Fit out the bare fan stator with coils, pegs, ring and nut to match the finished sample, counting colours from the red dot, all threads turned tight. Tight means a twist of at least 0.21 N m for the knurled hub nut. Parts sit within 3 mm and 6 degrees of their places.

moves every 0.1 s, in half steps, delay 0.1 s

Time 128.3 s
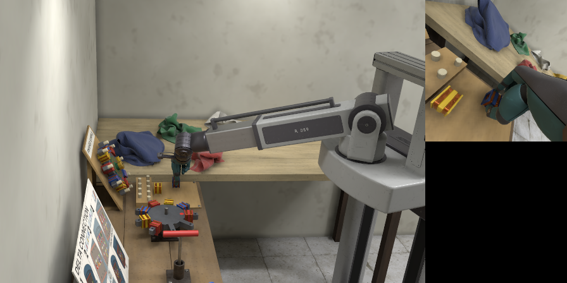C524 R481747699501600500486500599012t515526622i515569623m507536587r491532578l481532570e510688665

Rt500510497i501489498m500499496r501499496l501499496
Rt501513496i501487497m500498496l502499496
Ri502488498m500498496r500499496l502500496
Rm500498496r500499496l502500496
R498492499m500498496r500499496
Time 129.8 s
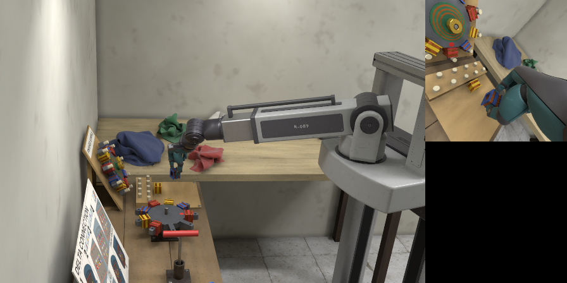C524 R480726674501600501444499583008t515527621i516568623m507532572r492529565l483531557e522670648

R503482403498462499500
R504484402498462499500
R503486400497462500500
R503490400497462500500
R506494400497462500500
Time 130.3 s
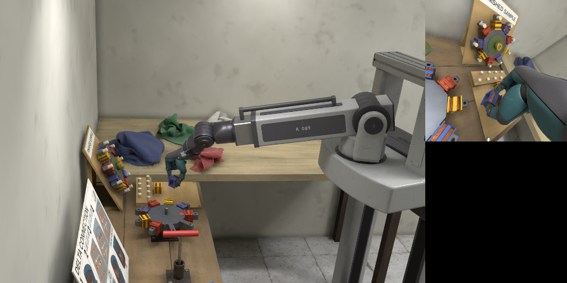C524 R481722649501600502420500559008t516527622i516568623m507532570r492528564l483531557e529666633

R507496399500462500500
R509498400500462500500
R510500398497462500500
R510502398497462500500
R510504401498462499500
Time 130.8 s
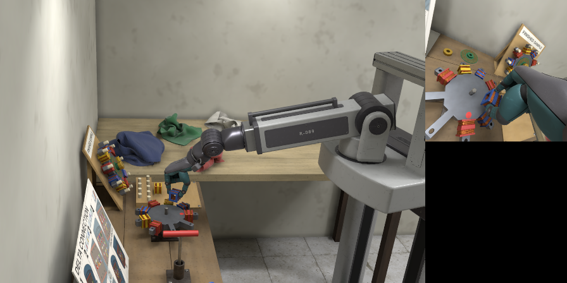C524 R484721623500600502404500529008t516527622i516568623m507532570r492528564l483531557e535665619

R510508401498462499500
R510512401498462499500
R512516403497462500500
R510522404497462500500
R511532407498462499500
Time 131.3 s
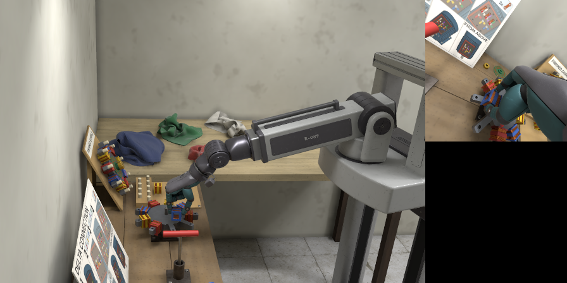C524 R487725597500600502400500495008t516527622i516568623m507532570r492528564l483531557e538668606

R504542427497464497500
R498552459497468497500
R493550489497476500500
R492538509497484500500
R493522515498492499500
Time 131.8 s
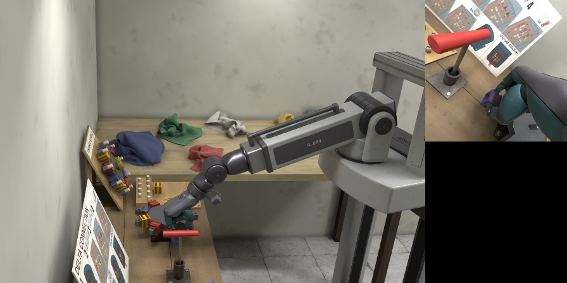C524 R487736588500600501405500470008t516527622i516568623m507532570r492528564l483531557e535677605

hold
hold
R500500500500500500500
hold
R499500502
